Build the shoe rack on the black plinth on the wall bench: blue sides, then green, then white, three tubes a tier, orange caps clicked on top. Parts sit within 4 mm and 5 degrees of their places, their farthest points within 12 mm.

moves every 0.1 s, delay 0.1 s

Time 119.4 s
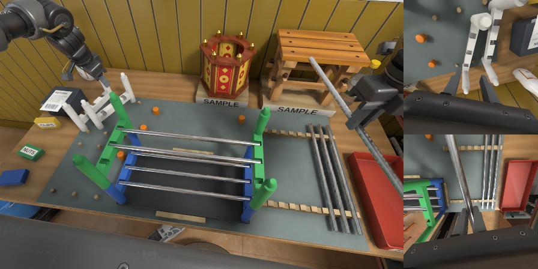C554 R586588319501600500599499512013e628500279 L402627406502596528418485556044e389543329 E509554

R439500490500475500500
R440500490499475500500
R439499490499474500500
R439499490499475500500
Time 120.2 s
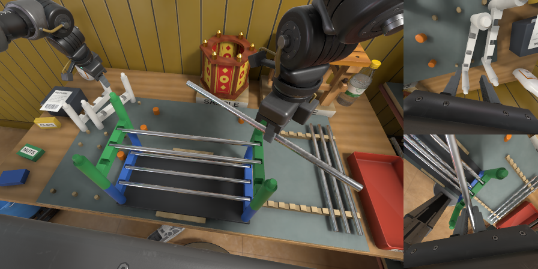C554 R535586311504600499565498576013e589492299 L402627406502596528418485556044e389543328 E509554

R440502490500475501500
R442507490500476500500
R447520491499478500500
R455533492499482500500
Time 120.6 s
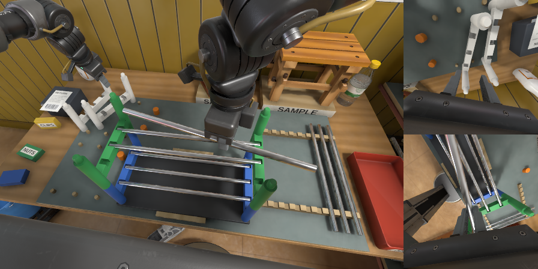C554 R510587306504600500534499594013e564492303 L402627406502596528418485556044e389543329 E509554

R470545495500488501500
R484551498500493501500
R495542500500497501500e484527512
R501529500
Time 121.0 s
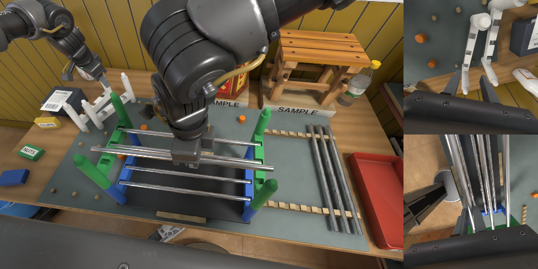C554 R496605304504600499514500599013e547504308 L403627406502596528418485556044e389543329 E509554

R502514499
R501505499
hold
hold
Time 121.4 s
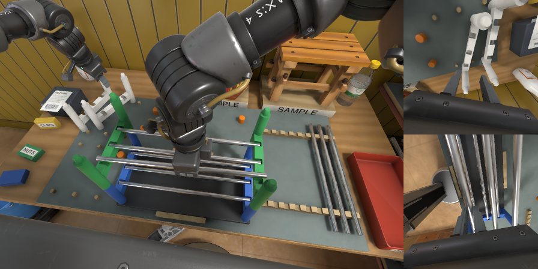C554 R495613304504600499513500599013e544509310 L402627406502596528418485556044e389544329 E509554

R501505500
R501510500
R501514500500500499500
R500515500
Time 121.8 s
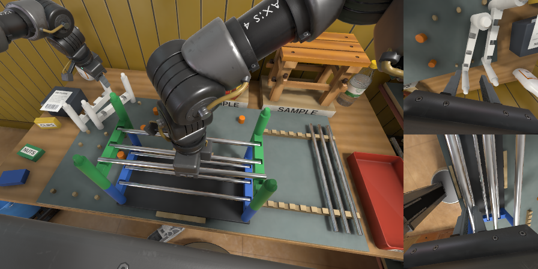C554 R495615304504600499514500599013e544511311 L402627406502596528418485556044e389544329 E509554

R499516500
R499514500
R501511500500500501500
R502509500500500501500
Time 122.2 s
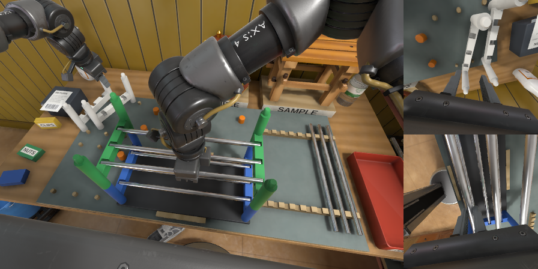C554 R495621304504600500514500599013e542516313 L402627406502596528418485556044e389544329 E509554

R501507500500500501500
R501509500500500502500
hold
hold
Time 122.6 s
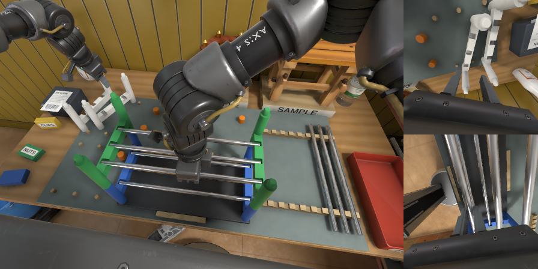C554 R495623305502600500514500599013e543517314 L402627406502596528418485556044e389544329 E509554

R501505500
R501503500500500500510
R501502500500500500507
hold
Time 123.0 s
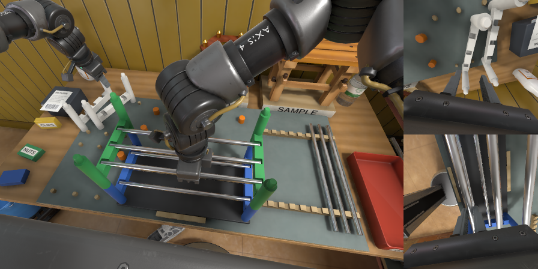C554 R495623304501600500514500599013e544517314 L402627406502596528418485556044e389544329 E509554

hold
R500498499
R501489499500501500500
R503479500500502500500 L499500499
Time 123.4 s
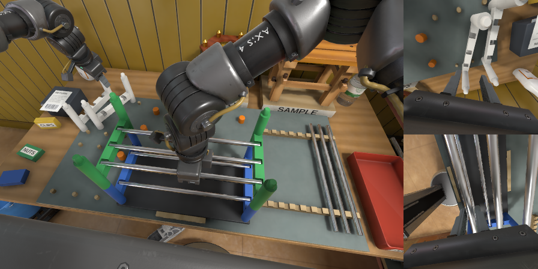C554 R495623304501600500514500599020e544517314 L402627406502596528418485556044e389543328 E509554

R512467502500505500500
R524461504500509500500
R541470507500515500500e546475494
R554486509500520500500e554486497 L502500500500499501500
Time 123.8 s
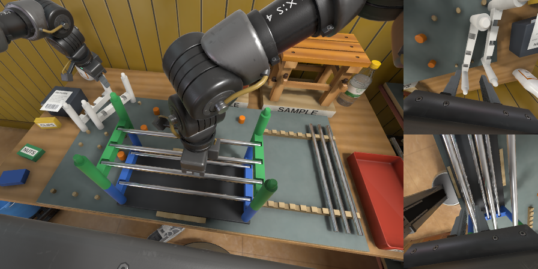C554 R500611305501600500521500598020e552508312 L402627405502596528418485556044e389544328 E509554

R559500510500522500500e557498500
R560508511500522500500e557506500 L501500501500500500500
R560512510500523500500e557509497
R560512510500523500500e558510493
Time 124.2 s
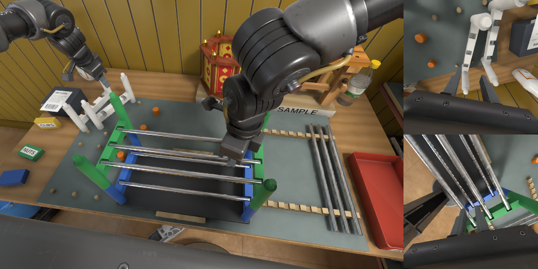C554 R524608309500600500549500587020e575505311 L402627406501596528418485555044e389544329 E509554

R559511510500523500500e557511489
R560511510500523500500e555511485
R561511510500523499500
R560511510500523499500
